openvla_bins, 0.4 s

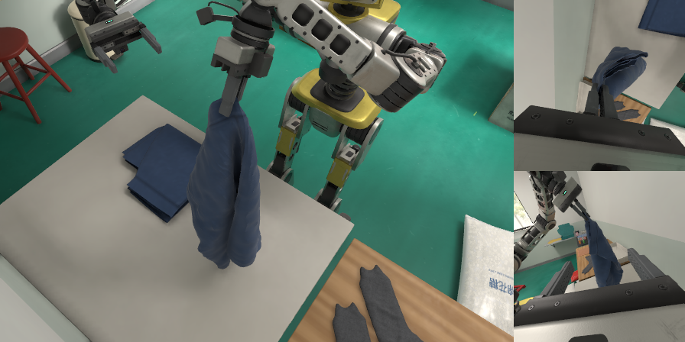R -267 -251 839, 62 68 -39, -78 50 -36, 98. L -50 -113 681, -31 82 48, 51 -28 81, 5. Base. Camera 1052, 2 -57 -82

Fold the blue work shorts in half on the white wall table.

128 128 128 128 128 128 228 128 128 128 128 128 128 0 128 128 128
